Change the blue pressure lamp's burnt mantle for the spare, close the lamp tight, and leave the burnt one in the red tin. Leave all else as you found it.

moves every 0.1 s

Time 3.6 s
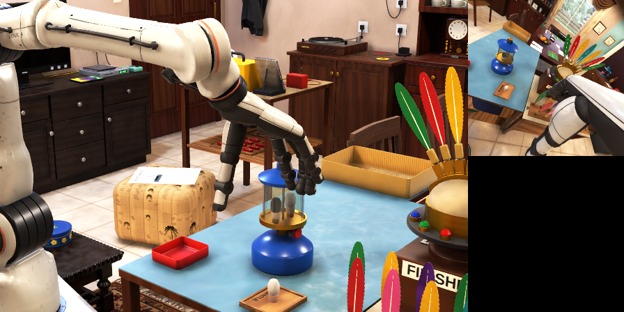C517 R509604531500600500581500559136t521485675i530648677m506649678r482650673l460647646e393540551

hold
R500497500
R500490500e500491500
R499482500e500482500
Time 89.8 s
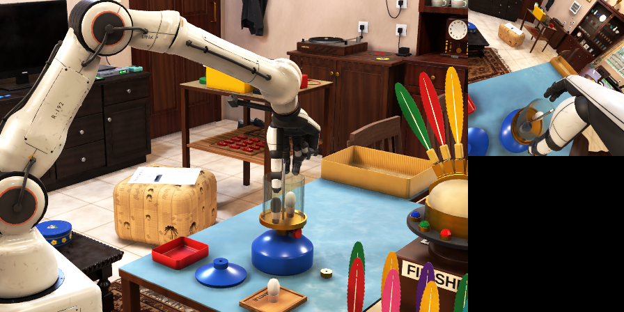C517 R528637649500600500531500595118t521496677i534636678m509636678r486557594l470555585e436538572

R499515499
R499508499
hold
hold
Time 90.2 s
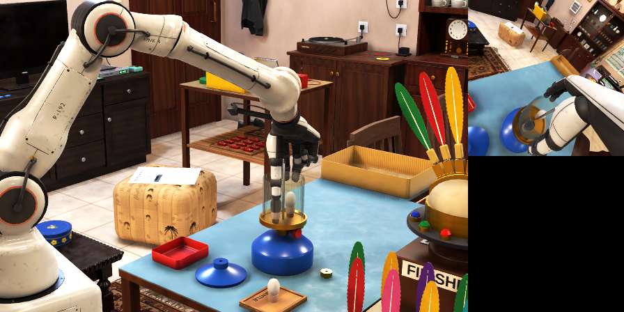C517 R528641649501600500531500595118t521496677i534636678m509636678r486557594l470555585e437539572

hold
Rt500502500i500498500m500498500
Rt500504500i500496500m500495500
Rt500504500
Rt500504500i500496500m500495500
Rt500504500i500496500m500495500
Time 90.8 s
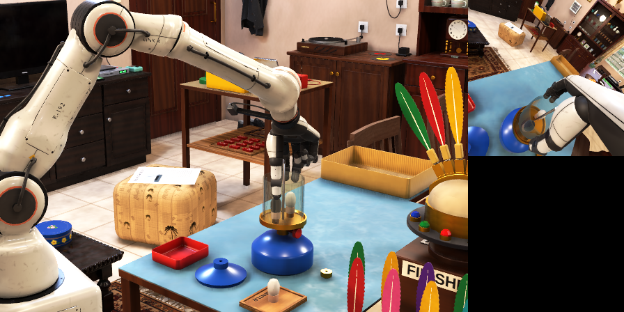C517 R528641649501600500531500595108t521501677i534631678m509631678r486557594l470555585e437539572

Rt500504500i500496500m500495500
Rt500503500i500496500m500495500
Rt500503500i500496500m500495500
Rt500503500i500496500m500495500
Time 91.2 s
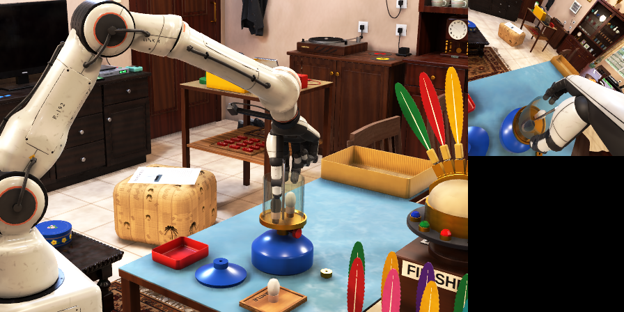C517 R528641649501600500531500595097t521506677i534625678m509624678r486557594l470555585e437539572

Rt500499500i500496500m500500499
Ri500496500m500501500
Rt500503500i499500500m500498500r500500499
Rt500511500i499498500m500495500r500501496l500501497
Rt501516500i499495500m500492499r500500496l501501496
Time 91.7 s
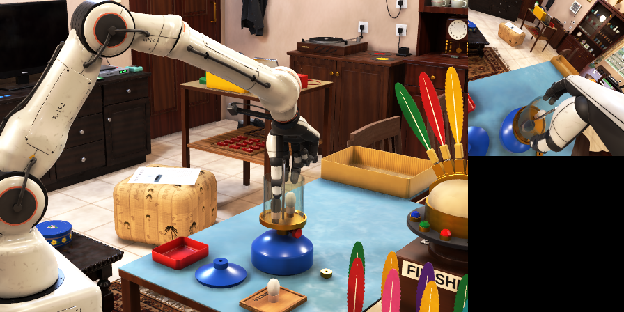C517 R528641649501600500531500595095t521507677i533624678m509623678r486558591l470556583e437539572

R500497499t501515500i500493500r500500496l501501496
R500490499t500516500i500492500m500491499r499500496l501501496
R500482500r499500496
R499474500m500491499r500501496l501501497
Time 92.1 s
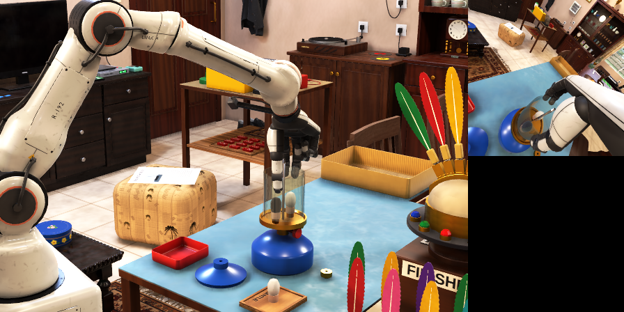C517 R528636649501600500531500595094t521507677i534623678m509623678r486557586l470557578e436538572

R499468500r500501496l500501497
R500465499
R500466499r500501496l500501497
R500460499
